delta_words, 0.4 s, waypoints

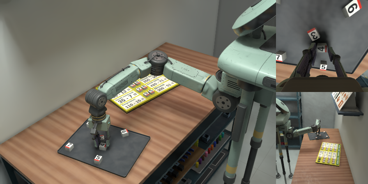R -201 980 1018, 0 100 0, 97 0 -24, 37. Base. Camera 1025, -2 57 82, 100 4 0

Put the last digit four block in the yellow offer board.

R down 11 away 1 tipaway 0 close 12 B500500500
